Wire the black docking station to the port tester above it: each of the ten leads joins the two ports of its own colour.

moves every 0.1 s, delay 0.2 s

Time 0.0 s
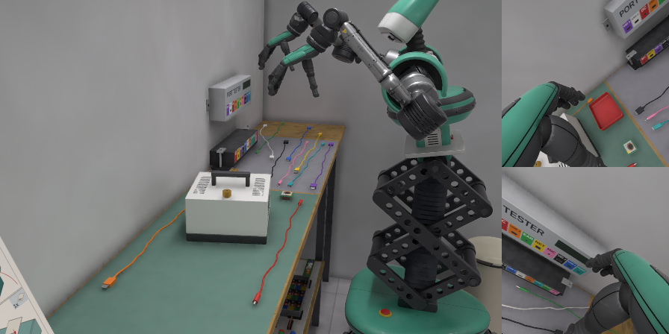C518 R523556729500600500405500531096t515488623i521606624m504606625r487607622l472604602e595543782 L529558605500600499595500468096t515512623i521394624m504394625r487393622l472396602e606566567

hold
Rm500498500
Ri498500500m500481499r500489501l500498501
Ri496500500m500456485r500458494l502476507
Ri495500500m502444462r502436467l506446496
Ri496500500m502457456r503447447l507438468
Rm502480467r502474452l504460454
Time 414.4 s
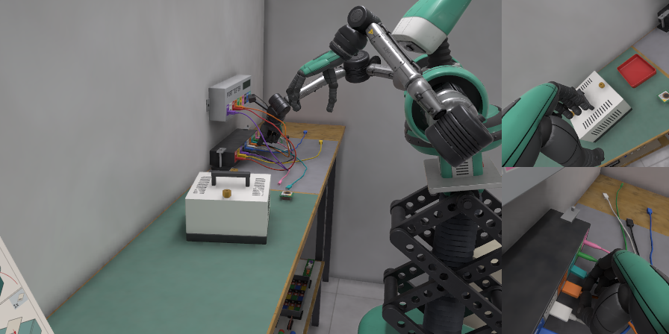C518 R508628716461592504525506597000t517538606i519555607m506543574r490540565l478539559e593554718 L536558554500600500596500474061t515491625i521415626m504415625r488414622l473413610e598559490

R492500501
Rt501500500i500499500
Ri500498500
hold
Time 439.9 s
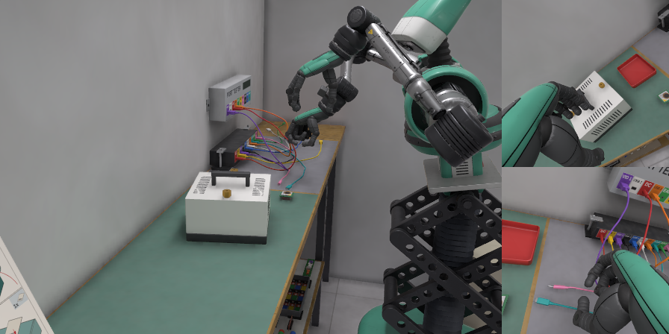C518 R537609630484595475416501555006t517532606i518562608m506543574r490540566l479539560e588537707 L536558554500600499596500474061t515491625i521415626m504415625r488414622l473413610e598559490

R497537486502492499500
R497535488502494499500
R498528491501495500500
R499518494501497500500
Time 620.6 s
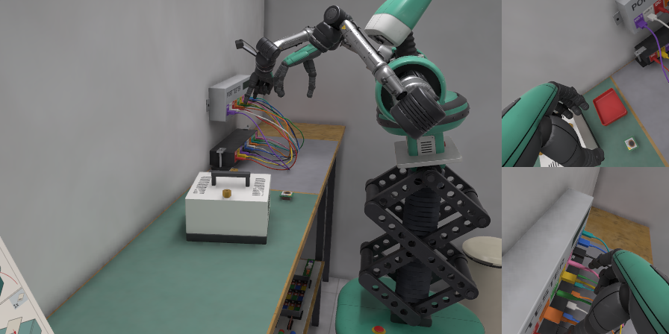C518 R500580702465593507528504596072t515488623i515606623m507543574r490540566l479539560e571525730 L530558603500600500597500477061t515491625i521415626m504415625r488414622l473413610e594559541

Rt500512502i500488502
Rt500512501i500489501
Rt500512500i500489500
Rt500510500i500489500
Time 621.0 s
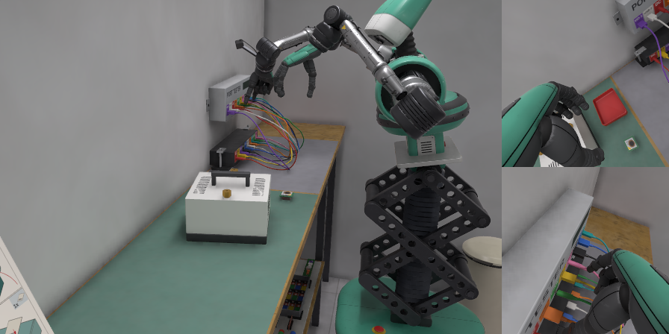C518 R500580702465593507528504596056t515498625i515595626m507543574r490540566l479539560e571525730 L530558603500600500597500477061t515491625i521415626m504415625r488414622l473413610e594559541

Rt500511500i500488500
Rt500513500i500488500
Rt500511500i500488500
Rt500510500i500488500
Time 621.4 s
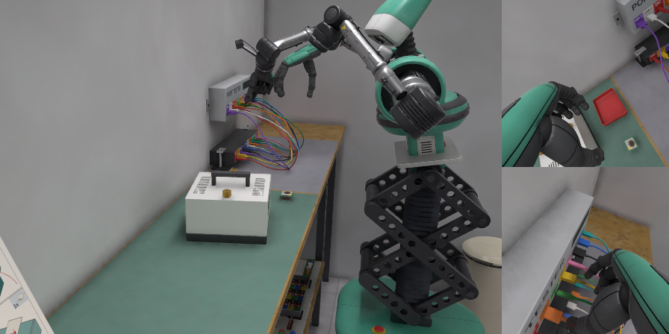C518 R500580702465593507528504596033t515513625i515579625m507543574r490540566l479539560e571525730 L530558603500600500597500477061t515491625i521415626m504415625r488414622l473413610e594559541

Rt500509500i500488500
Rt500509500i500488500
Rt500510500i500494500
Rt500510500i500494500
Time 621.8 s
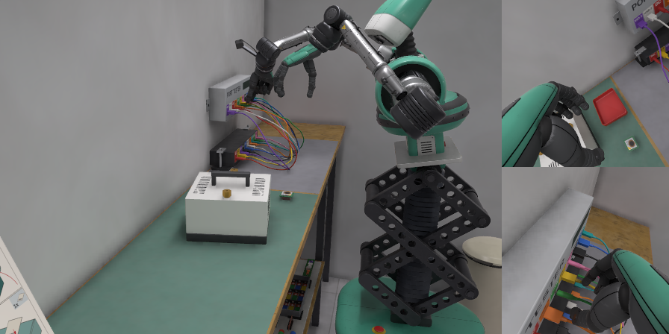C518 R500580702465593507528504596017t515523625i515567626m507543574r490540566l479539560e571525730 L530558603500600500597500477061t515491625i521415626m504415625r488414622l473413610e594559541

Rt500507498i501492498r500500499
Rt500501500i500498500r499500500
Rt500502499i500497499r500499500
Rt501512497i502490497m500500498r500500498l500501498
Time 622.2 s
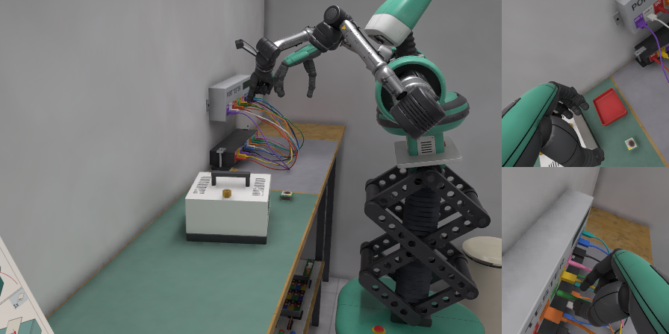C518 R500580702465593507528504596004t515532624i516559625m507543574r490540566l479539560e571525730 L530558603500600500597500477061t515491625i521415626m504415625r488414622l473413610e594559541

Rt500502500i500501500m499500500r501500500l500501500
Rt501505499i501495499m500500499r500500499l500500499
Rt499494502i498507502m500500501r500500501l500500501
R500501500i499505501
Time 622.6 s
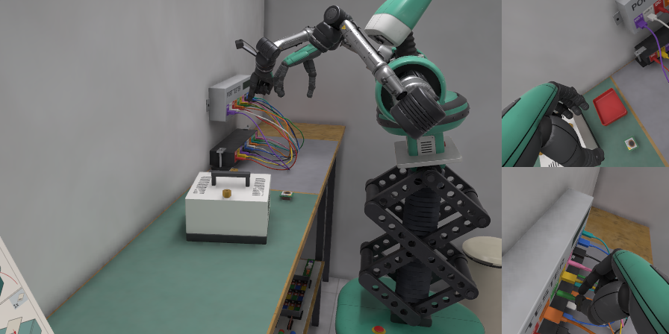C518 R500580702465593507528504596000t515537623i516556624m506543573r490540565l479539559e571525730 L530558603500600500597500477061t515491625i521415626m504415625r488414622l473413610e594559541

hold
hold
hold
R501501501
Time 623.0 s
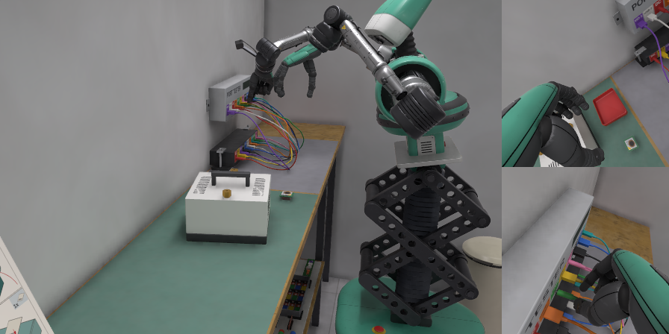C518 R500580702465593507528504596004t515533624i516561625m506543574r490540566l478539559e571525730 L530558603500600500597500477061t515491625i521415626m504415625r488414622l473413610e594559541

hold
R500501500
hold
R500501500
hold
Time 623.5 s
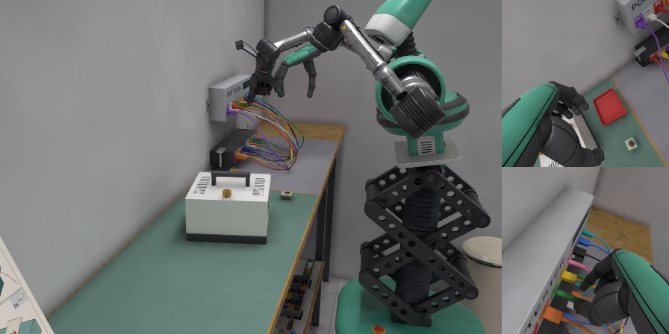C518 R500581702465593507528504596004t515533624i516561625m506543574r490540566l478539559e571525730 L530558603500600500597500477061t515491625i521415626m504415625r488414622l473413610e594559541

hold
R500500500
hold
R500501500
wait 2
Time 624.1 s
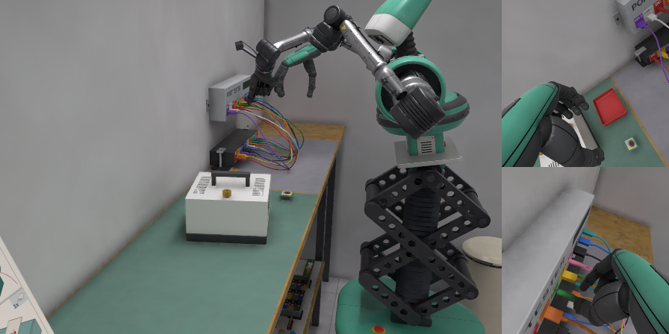C518 R499581702465593507528504596004t515533624i516561625m506543574r490540566l478539559e571525730 L530558603500600500597500477061t515491625i521415626m504415625r488414622l473413610e594559541

hold
R500501500
hold
hold
R500500501
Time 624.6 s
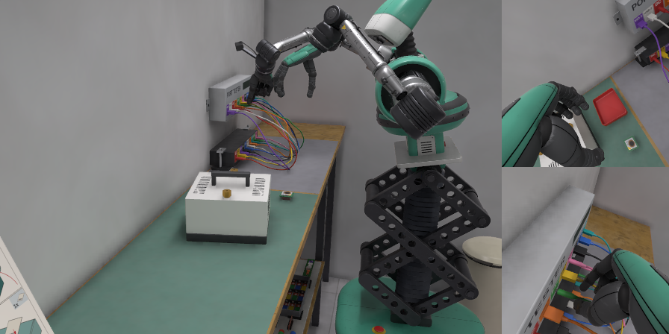C518 R499582702465593507528504596004t515533624i516561625m506543574r490540566l478539559e571526730 L530558603500600500597500477061t515491625i521415626m504415625r488414622l473413610e594559541

R501501501
hold
hold
R500500500
R500503500
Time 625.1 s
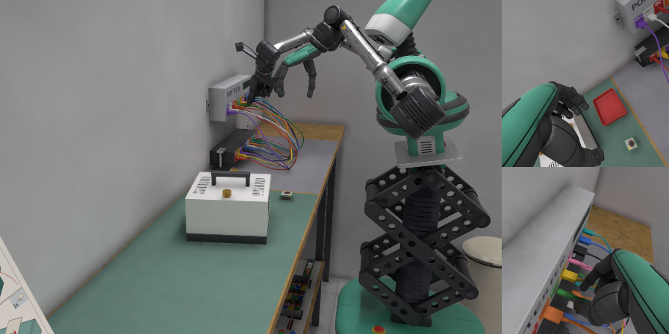C518 R500582702464593507528504596004t515533624i516561625m506543574r490540566l478539559e571526731 L530558603500600500597500477061t515491625i521415626m504415625r488414622l473413610e594559541

R500505500
R500507500
R500508500
R500508500
R500506500
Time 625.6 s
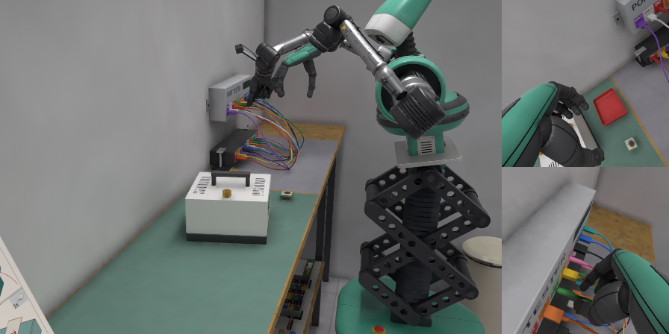C518 R499585702465593507528504596004t515533624i516561625m506543574r490540566l478539559e570527731 L530558603500600500597500477061t515491625i521415626m504415625r488414622l473413610e594559541

R500504500
hold
hold
hold
